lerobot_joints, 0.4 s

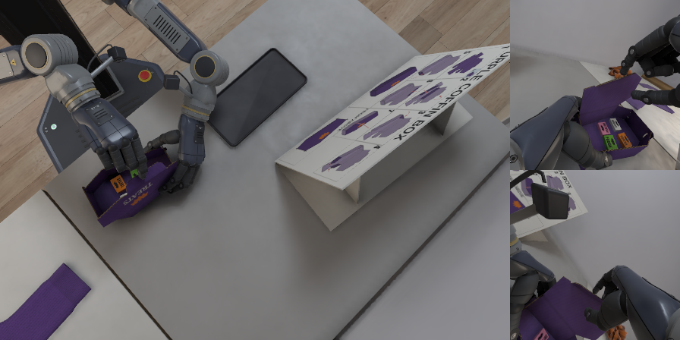R joints -19 11 -40 101 -52 -69 39, 462 50 150, 57 -18 -80, 80 32 50, 16, tips 15 26 124, 15 70 125, 7 43 72, -10 40 64, -21 39 57. L joints 19 0 -6 83 67 -67 -17, 447 77 38, -9 -86 -50, -99 11 0, 76, tips 16 0 124, 21 -92 125, 4 -90 125, -12 -86 121, -28 -90 109. Torso joints 585. Base. Camera 758 126 916, -22 14 -97, 54 84 0
{"right_j1.pos": -19.3, "right_j2.pos": 10.8, "right_j3.pos": -40.2, "right_j4.pos": 100.7, "right_j5.pos": -51.8, "right_j6.pos": -68.8, "right_j7.pos": 39.2, "right_grip.pos": 16, "right_thumb_x.pos": 14.9, "right_thumb_y.pos": 26.0, "right_thumb_z.pos": 124.2, "right_index_x.pos": 14.8, "right_index_y.pos": 70.3, "right_index_z.pos": 125.3, "right_middle_x.pos": 6.6, "right_middle_y.pos": 43.2, "right_middle_z.pos": 72.0, "right_ring_x.pos": -9.7, "right_ring_y.pos": 40.2, "right_ring_z.pos": 64.2, "right_little_x.pos": -21.4, "right_little_y.pos": 38.9, "right_little_z.pos": 56.8, "left_j1.pos": 19.4, "left_j2.pos": 0.2, "left_j3.pos": -6.2, "left_j4.pos": 83.2, "left_j5.pos": 67.0, "left_j6.pos": -67.4, "left_j7.pos": -16.7, "left_grip.pos": 79, "left_thumb_x.pos": 15.6, "left_thumb_y.pos": 0.2, "left_thumb_z.pos": 124.5, "left_index_x.pos": 21.2, "left_index_y.pos": -92.0, "left_index_z.pos": 125.5, "left_middle_x.pos": 4.0, "left_middle_y.pos": -89.8, "left_middle_z.pos": 125.5, "left_ring_x.pos": -12.1, "left_ring_y.pos": -86.4, "left_ring_z.pos": 121.4, "left_little_x.pos": -28.1, "left_little_y.pos": -89.7, "left_little_z.pos": 109.0, "t1.pos": 585.1, "forward.pos": 0.0, "left.pos": 0.0, "turn_left.pos": 0.0}

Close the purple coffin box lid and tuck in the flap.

{"right_j1.pos": -28.0, "right_j2.pos": 35.1, "right_j3.pos": -30.7, "right_j4.pos": 89.4, "right_j5.pos": -25.1, "right_j6.pos": -99.4, "right_j7.pos": 31.0, "right_grip.pos": 16, "right_thumb_x.pos": 14.9, "right_thumb_y.pos": 26.2, "right_thumb_z.pos": 124.5, "right_index_x.pos": 15.0, "right_index_y.pos": 68.3, "right_index_z.pos": 125.5, "right_middle_x.pos": 6.6, "right_middle_y.pos": 43.4, "right_middle_z.pos": 73.7, "right_ring_x.pos": -9.8, "right_ring_y.pos": 40.2, "right_ring_z.pos": 66.2, "right_little_x.pos": -21.4, "right_little_y.pos": 38.6, "right_little_z.pos": 59.2, "left_j1.pos": 19.4, "left_j2.pos": 0.2, "left_j3.pos": -6.2, "left_j4.pos": 83.0, "left_j5.pos": 67.2, "left_j6.pos": -67.4, "left_j7.pos": -16.8, "left_grip.pos": 64, "left_thumb_x.pos": 13.9, "left_thumb_y.pos": -9.8, "left_thumb_z.pos": 125.3, "left_index_x.pos": 21.1, "left_index_y.pos": -87.2, "left_index_z.pos": 125.3, "left_middle_x.pos": 3.8, "left_middle_y.pos": -87.7, "left_middle_z.pos": 125.4, "left_ring_x.pos": -11.8, "left_ring_y.pos": -85.2, "left_ring_z.pos": 121.4, "left_little_x.pos": -28.5, "left_little_y.pos": -88.8, "left_little_z.pos": 109.3, "t1.pos": 585.0, "forward.pos": 0.0, "left.pos": -0.1, "turn_left.pos": 0.0}
